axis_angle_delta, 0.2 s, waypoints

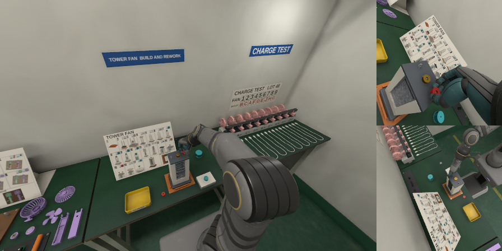R 453 -15 256, -1 -1 -100, 93 36 -1, 13, tips 14 26 104, 20 51 105, 5 53 105. Base. Camera 20 128 776, 75 -29 -60, -36 -93 0

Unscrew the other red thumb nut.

position: 0.2 0.0 0.1; rotation: 0.01 -0.01 1.00 29.1; gripper: 0.0; thumb: -0.1 1.0 -0.3; index: -0.1 -0.5 -0.2; middle: 0.0 -0.5 -0.2
base: 0.0 0.0 0.0
